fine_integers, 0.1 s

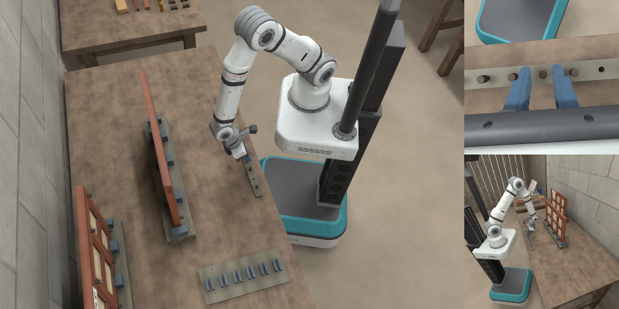R 266 241 58, -39 -18 -91, -42 91 0, 24. Base. Camera 177 1111 1334, 9 -56 -82, -99 -16 0
26567,24065,5833,5834,-26463,1321,2395,0,0,0

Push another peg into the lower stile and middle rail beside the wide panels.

26575,24070,4214,5836,-26479,1308,2395,-1,3,0
